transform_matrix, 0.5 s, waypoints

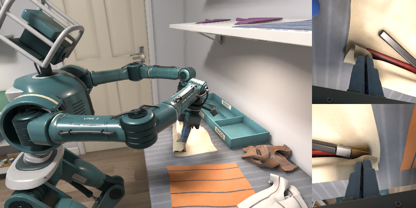R 512 -118 63, -24 1 -97, 0 -100 -1, 2. L 547 64 61, -15 0 -99, 1 -100 0, 2. Base. Camera 345 -774 498, 9 92 -39, 99 -13 -7
right matrix: 0.970 0.004 -0.244 0.512 0.006 -1.000 0.009 -0.118 -0.244 -0.011 -0.970 0.063; gripper: 0.002
left matrix: 0.988 0.008 -0.151 0.547 0.008 -1.000 -0.002 0.064 -0.151 0.001 -0.988 0.061; gripper: 0.002
base: 0.000 0.000 0.000

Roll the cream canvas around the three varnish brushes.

right matrix: 0.992 0.004 -0.125 0.482 0.006 -1.000 0.013 -0.118 -0.125 -0.014 -0.992 0.083; gripper: 0.000
left matrix: 0.998 0.008 -0.070 0.508 0.007 -1.000 -0.004 0.068 -0.070 0.003 -0.998 0.087; gripper: 0.000
